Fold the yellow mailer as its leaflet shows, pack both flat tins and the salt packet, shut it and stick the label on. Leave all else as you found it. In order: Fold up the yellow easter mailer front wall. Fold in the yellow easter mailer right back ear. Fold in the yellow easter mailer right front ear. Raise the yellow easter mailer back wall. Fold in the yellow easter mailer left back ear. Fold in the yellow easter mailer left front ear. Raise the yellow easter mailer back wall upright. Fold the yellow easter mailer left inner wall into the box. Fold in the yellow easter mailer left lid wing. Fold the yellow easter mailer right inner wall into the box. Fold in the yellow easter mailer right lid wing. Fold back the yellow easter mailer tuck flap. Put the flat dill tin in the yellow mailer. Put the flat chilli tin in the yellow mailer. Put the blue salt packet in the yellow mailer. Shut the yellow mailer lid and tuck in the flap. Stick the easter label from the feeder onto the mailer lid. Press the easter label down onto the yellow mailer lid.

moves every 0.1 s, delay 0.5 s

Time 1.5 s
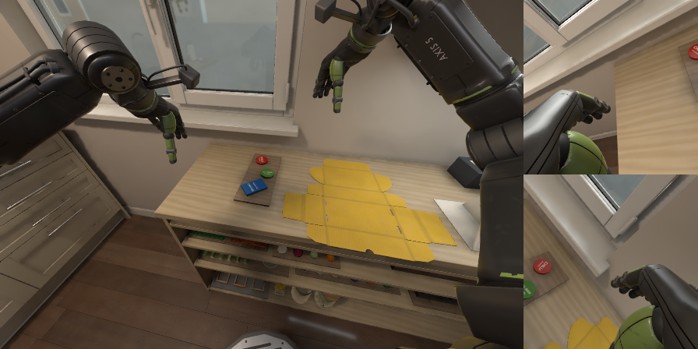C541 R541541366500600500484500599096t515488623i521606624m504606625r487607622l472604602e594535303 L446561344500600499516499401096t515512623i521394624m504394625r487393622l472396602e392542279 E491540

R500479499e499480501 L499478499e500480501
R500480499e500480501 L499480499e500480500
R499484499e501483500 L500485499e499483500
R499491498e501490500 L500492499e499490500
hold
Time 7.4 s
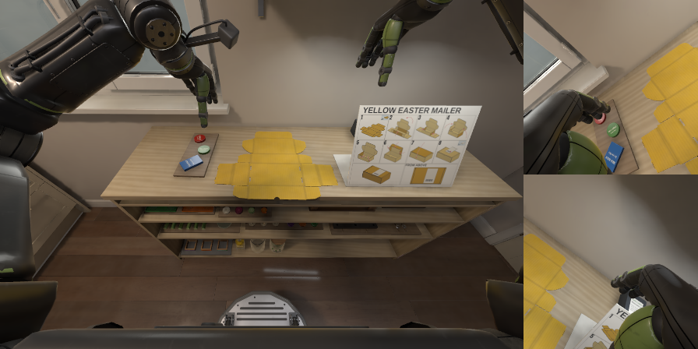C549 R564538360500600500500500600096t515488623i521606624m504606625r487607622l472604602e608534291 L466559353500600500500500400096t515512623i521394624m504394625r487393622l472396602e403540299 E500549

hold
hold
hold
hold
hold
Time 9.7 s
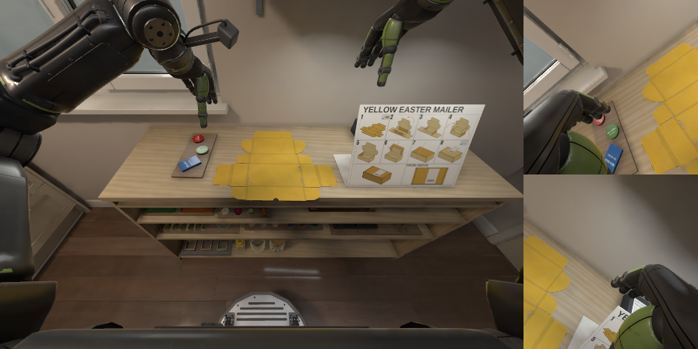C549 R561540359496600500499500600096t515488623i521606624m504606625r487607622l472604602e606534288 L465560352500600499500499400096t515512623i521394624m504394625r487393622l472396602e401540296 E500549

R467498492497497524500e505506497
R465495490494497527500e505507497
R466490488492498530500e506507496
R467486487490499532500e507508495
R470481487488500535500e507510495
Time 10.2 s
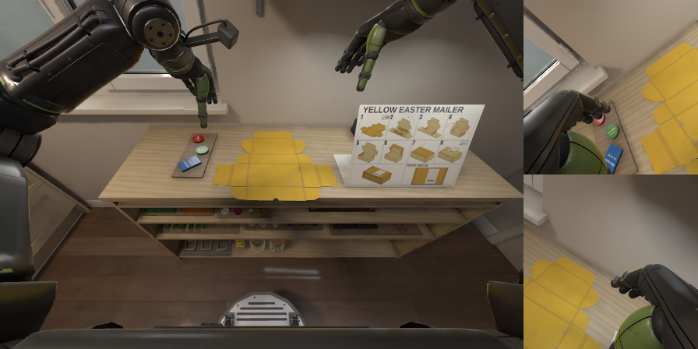C549 R548542358469595496492501600096t515488623i521606624m504606625r487607622l472604602e609537286 L465560352500600499500499400096t515512623i521394624m504394625r487393622l472396602e401540296 E500549

R475476489485502537500e507511495
R480471491482503539500e507512495
R488468495479505541500e508511493
R497465501475507543500e509510491
R507464507470508545500e508510492
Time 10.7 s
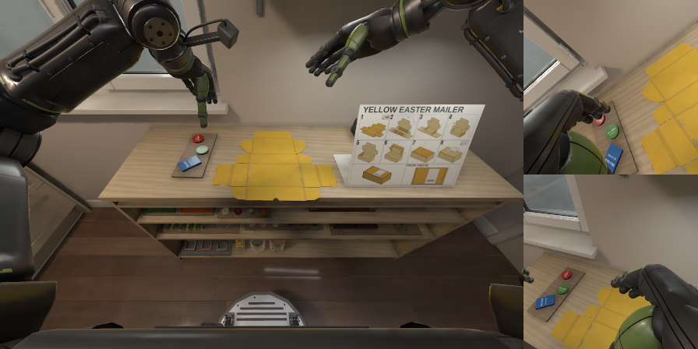C549 R528536352425564483485509599096t515488623i521606624m504606625r487607622l472604602e612540284 L466560352500600499500499400096t515512623i521394624m504394625r487393622l472396602e401540296 E500549

R517465514466509547500e507511493
R527469521461509550500e505510495
R533473525456507552500
R535480525455504551500
R531488522458500549500
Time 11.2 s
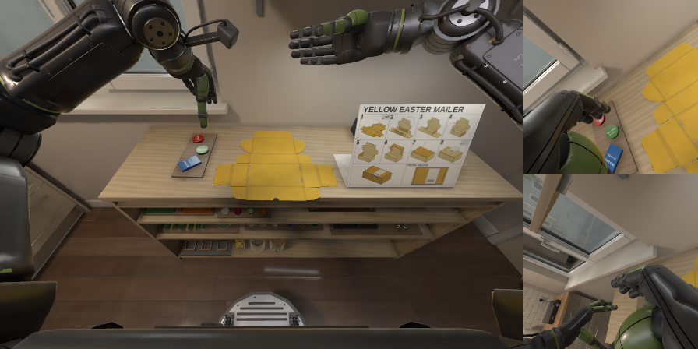C549 R521517350402487482479534591096t515488623i521606624m504606625r487607622l472604602e617545280 L465560352500600499500499400096t515512623i521394624m504394625r487393622l472396602e401540296 E500549

R526496519461498547500
R522502516463497545500
R518508514465496544500e499504502
R515516513465496544500e497502504
R513524511465498545500e498503503
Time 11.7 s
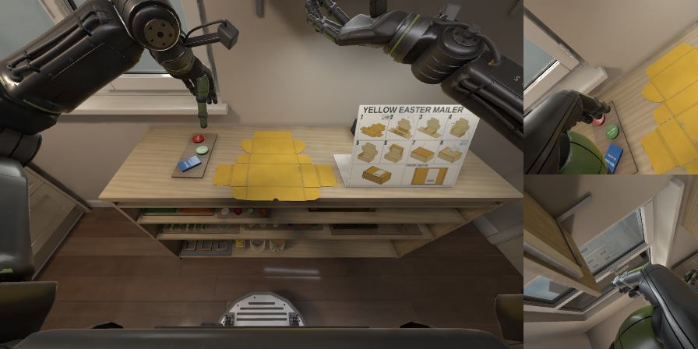C549 R538501365453419535441558556096t515488623i521606624m504606625r487607622l472604602e619549277 L465560352500600499500499400096t515512623i521394624m504394625r487393622l472396602e401540296 E500549

R510534509465499544500e498505503
R508542507465501543500e499506502
R506549504464504542500e497505504
R504555499464507540500e498507503
R502560493464510538500e498508503
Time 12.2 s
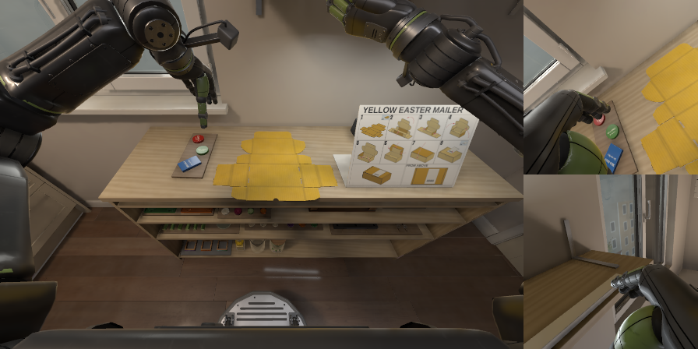C549 R552507376511448585404516523096t515488623i521606624m504606625r487607622l472604602e619551278 L465560352500600499500499400096t515512623i521394624m504394625r487393622l472396602e401540296 E500549

R501560487465512535500e498506503
R499558481467514531500e499505502
R499555477468515528500
R498550473470516524500
R497545471472517520500
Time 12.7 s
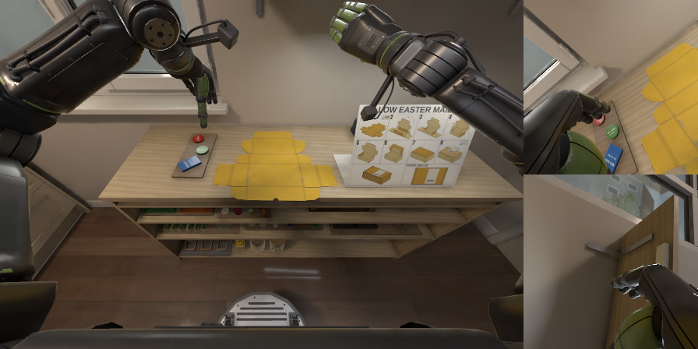C549 R556537378529529591417461539096t515488623i521606624m504606625r487607622l472604602e618554279 L465560352500600499500499400096t515512623i521394624m504394625r487393622l472396602e401540296 E500549

R497540471475517517500
R498534471477516514500
R499528472479515511500
R499523474482513508500
R499519476485511506500
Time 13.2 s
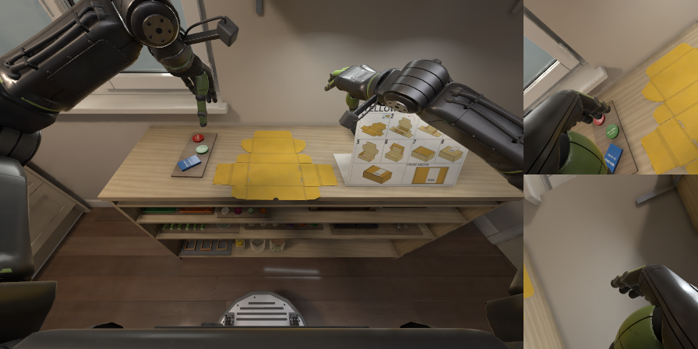C549 R556568365517586548457462582096t515488623i521606624m504606625r487607622l472604602e618557279 L465559352500600499500499400096t515512623i521394624m504394625r487393622l472396602e401539296 E500549

R499515479487510505500
R500511483490509503500
R500508487493506502500
R499505491495504501500
R500502495
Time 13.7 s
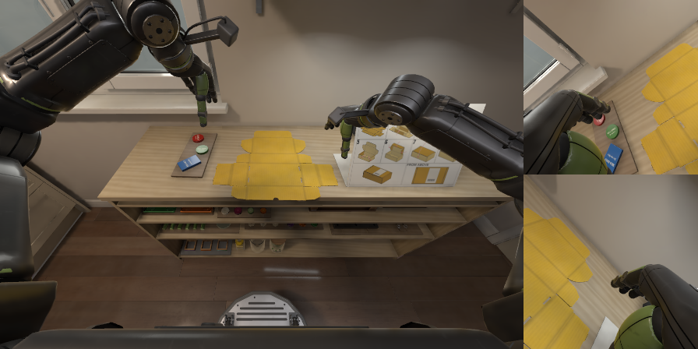C549 R555585351505599511486489598096t515488623i521606624m504606625r487607622l472604602e617560279 L465559352500600499500499400096t515512623i521394624m504394625r487393622l472396602e401539296 E500549

hold
hold
R499498499500500500500
hold
R500501502 L499504501
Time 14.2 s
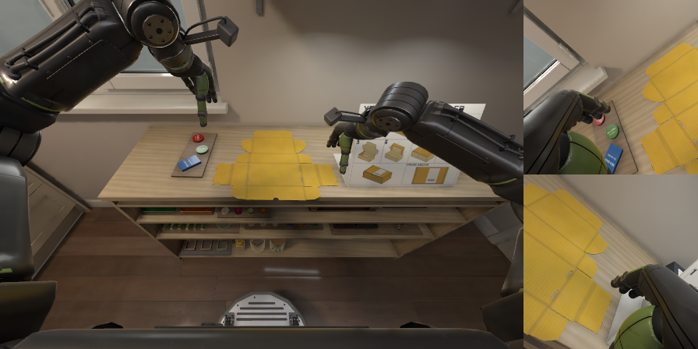C549 R555591342500600493501507600096t515488623i521606624m504606625r487607622l472604602e617561280 L465559352500600499500499400096t515512623i521394624m504394625r487393622l472396602e401539296 E500549

R504508511 L499520508
R506514520 L500536514499500500500
R507517524 L500543518498500500500
R507517525500500500500 L500543518498501500500e502519504
R507517524 L500541517e502517503
R507516523 L500541516499500499500
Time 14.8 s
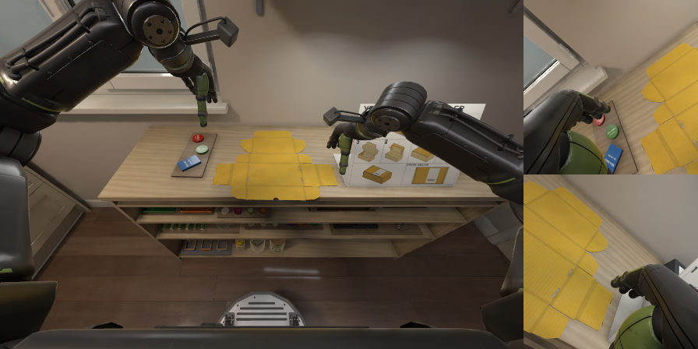C549 R555592343500600493501507600096t515488623i521606624m504606625r487607622l472604602e617562280 L465561353500600499500499400096t515512623i521394624m504394625r487393622l472396602e401541297 E500549

R508517522 L500542516
R507516523 L500541517499500500500
R507516523 L499542517499501500500
R507517523500500500500 L500542517499501500500
R507517524 L500541517499500500500e512516505
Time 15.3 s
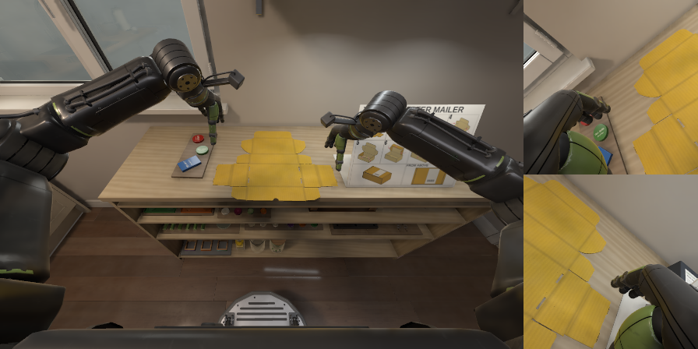C549 R559602356500600492501508600096t515488623i521606624m504606625r487607622l472604602e614566283 L466584362500600496500496400096t515512623i521394624m504394625r487393622l472396602e402553298 E500549

R506514521 L499536514499500500500
R504506511 L499519507
L500505501
R499498498
hold
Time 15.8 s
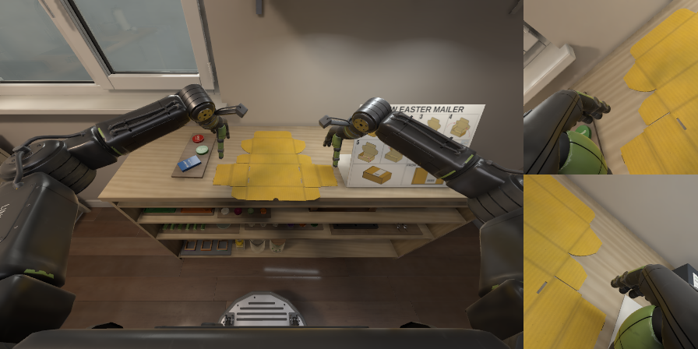C549 R563612369500600492501508600096t515488623i521606624m504606625r487607622l472604602e609570287 L466608372500600493499493400096t515512623i521394624m504394625r487393622l472396602e407563301 E500549

hold
hold
R499498499 L499498499
hold
R499497498
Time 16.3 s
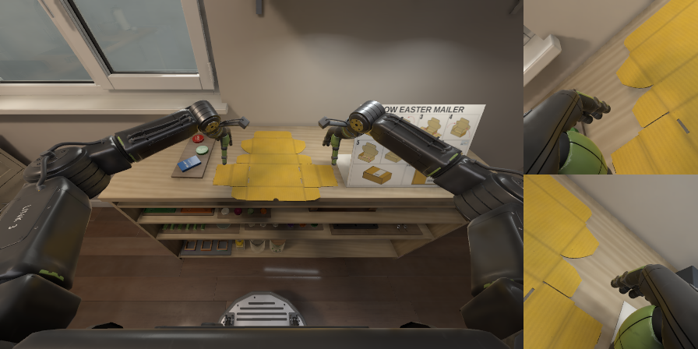C549 R564615373500600492501508600096t515488623i521606624m504606625r487607622l472604602e607571288 L466616375500600492499492400096t515512623i521394624m504394625r487393622l472396602e408566301 E500549

R499498498
hold
L499499499
Lt500502500i500497499m500499500
Lt500508496i500490495m500494497r500497499l500499499
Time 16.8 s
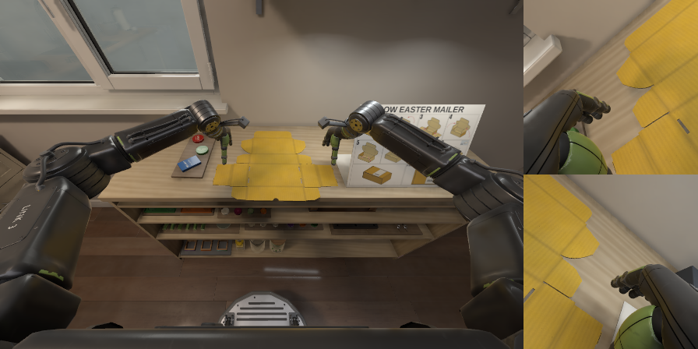C549 R564615373500600492501508600096t515488623i521606624m504606625r487607622l472604602e607570288 L466615375500600492499492400096t515512623i521394624m504394625r487393622l472396602e408565301 E500549

Lt500516491i500483489m500487492r500492495l499494496
Lt503520487i500480485m500480486r500482488l498487490
Lt500517487i500485487m500485488r500480485l498483486
Lt501510491r500486489l498485485
Lt498504495i500496496m500494495r500493494l499491490
Lt497501498r500497497l499495494
Lt499501499r500498498
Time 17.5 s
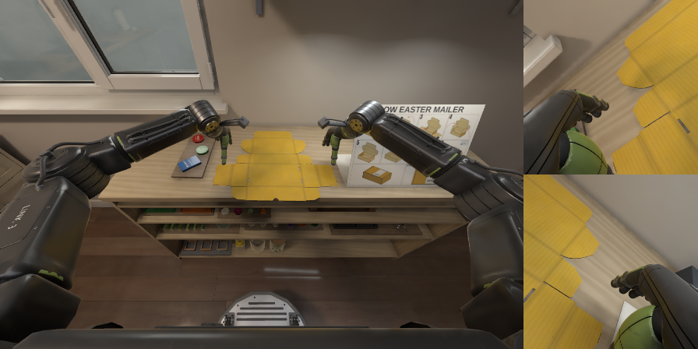C549 R564615373500600492501508600096t515488623i521606624m504606625r487607622l472604602e607571288 L465615375500600492499492400096t515523618i521383619m504385620r487388619l472394601e408565301 E500549

Rt500498500i500503499m500501500
Rt500492496i500510495m500506497r500503499l500501499 Ll500498498
Rt500484491i500517490m500510493r500508495l499506496
Rt503480487i500519487m500519487r500518488l498513490
Rt500483487i500517486m500518486r500520485l498517486
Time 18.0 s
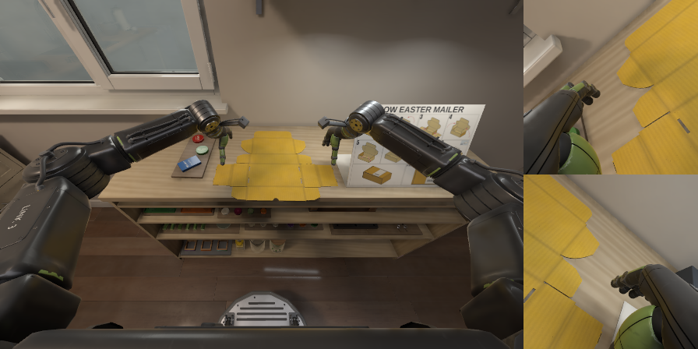C549 R564615373500600492501508600096t515488623i521606624m504606625r487607622l472604602e607571288 L465615375500600492499492400096t514536606i521371607m504370609r487370605l470377586e408565301 E500549

Rt501490491i500510489l498515485
Rt498496496m500507495l499509490
Rt497499499m500503498r500503497l499505494
Rt499502501i500498502m500498502r500498502l501499501 Lt500497502i500502502m500502502r500502502l501502502
R499504498t500509508i500488510m500487510r500489509l502489511 L499505499t500490509i500512510m500512510r500512510l503510511
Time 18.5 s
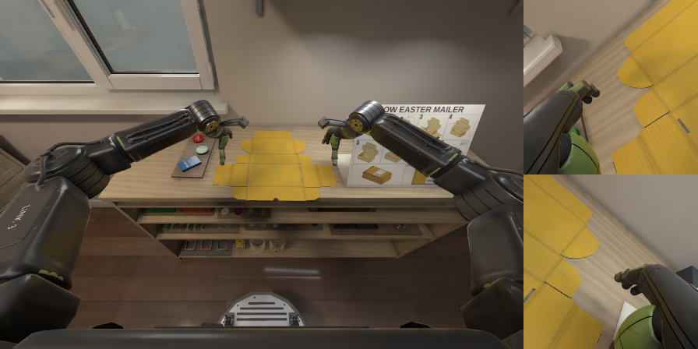C549 R564615373500600492501508600096t516470613i521623616m504620616r487619614l471612597e607571288 L465615375500600492499492400096t515537606i521370607m504370608r487369604l469375583e408565301 E500549

R498511498t501512509 L498513499t500488510
R497516497t501511508i500488509m500488509r500488509l501488510e498504501 L497519498t500490508i500512509m500513509r500512509l502508508
R496516497t500508505i500488508m500488508r500488508l500489508 L497519499t500492505i500512508m500513508r500512508l500511509
R497515498500500500500i500488508m500488507r500488507l500491506 L497519499i500512507m500512507r500511507l500511508
R497516497t500504502i500488506m500487504r500488505 L498519499t500496502i500512506m500512505r500511506l500510507
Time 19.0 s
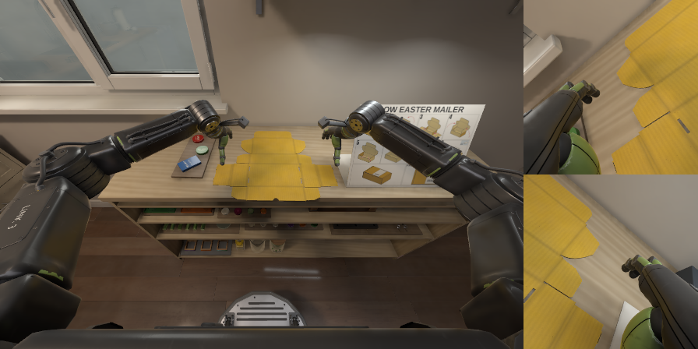C549 R564615373500600492501508600096t514465608i521628608m504629610r487629606l470622588e607571288 L465615375500600492499492400096t515536607i521371608m504371609r487370605l470376585e408566301 E500549

R497517497t500504502i500490504m500489502r500489502l500497502 L497519499t500497502i500512504m500511502r500512503l500509506
R497517497499500500500t500507504m500496501r500496501 L497519499t500495503i500507503m500504501r500505501
R497516498t500508504i500498500m500497500r500496500 L497519498499500500500t500492504i500502501m500504500r500505500l500501501
R497516498t500512504m500498500l501498501 L498519498t500487504i500502500r500502500l500502501
R498511498t500505501m500497500 L498513499t500495501i500505500m500503500
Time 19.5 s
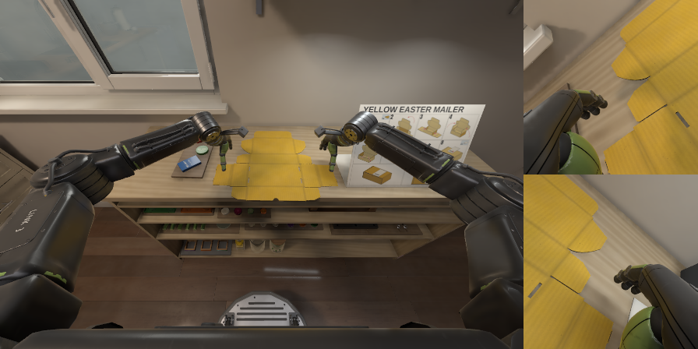C549 R563624372500600492501508600096t515479618i521610623m504608624r487609620l472604603e607574288 L464626375500600492499492400096t515521618i521391622m504391624r487390620l472393600e408571300 E500549

Rt500501500i500506498m500499500l500499500 Lt500503499i500499499m500501500l501500500
Rt500507502i500505499m500498500l500499500 Lt500497501i500497498l501500500
R499498499t500503501i500507498m500501500 Li500495498
Ri501504498m500501500 Li500494497l500501501
Ri500500499m500501500 Li501492496m500500501
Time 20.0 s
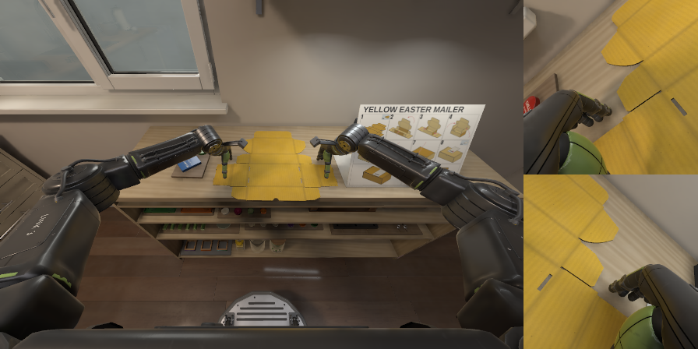C549 R561634371500600491501509600092t515491624i521596627m504600625r488600621l472601604e605578288 L463636375500600491499491400094t515510623i521402627m504400625r487399622l472399604e409576299 E500549

R499500499i500498500 L499502498i501491495
R499501499
R500502499 L499502498i500500499
R500502499 Li500503502
R494502491 L493502490
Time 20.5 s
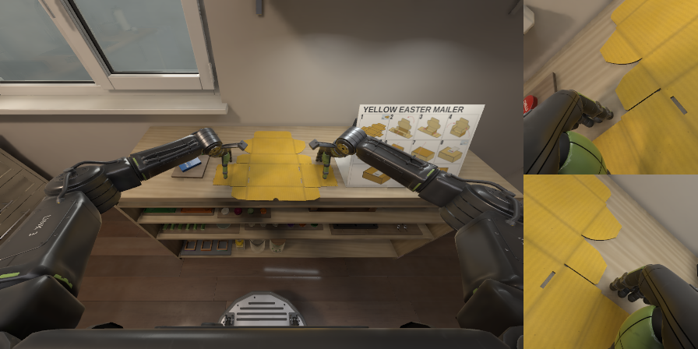C549 R561634371500600491501509600091t515494625i521601625m504599625r488600621l472599604e605578288 L463636375500600492499492400089t515506624i521404627m504401625r487400622l473400605e409576299 E500549

R486502480 L486502479i500503502
R482501473 L480502471499499500500
R481501471 L479501469
R480502472 L479501469m499503501
R481503472m500499500 L480501470m500504500
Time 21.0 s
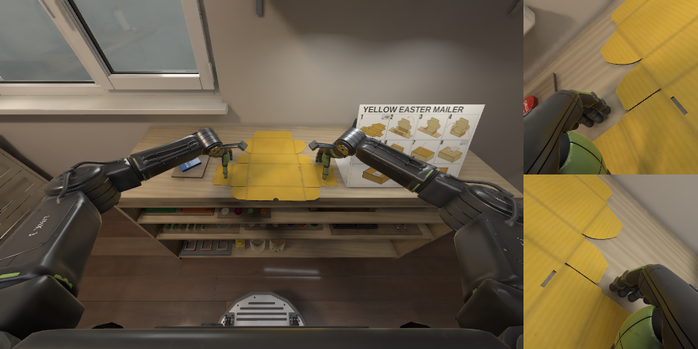C549 R561635371500600491501509600091t515494624i521599626m504599625r488600621l472599604e605579287 L463636375500600492499492400091t515506624i521399624m504400625r487400622l472401605e408576298 E500549

R481503472 L480501471i499501500
R481502472499499499500 L481501470
R483502474m501497501 L483500472m499503501
R486501477 L486500476m499502501
R491501484i501499500m501496501 L491501484499499500500
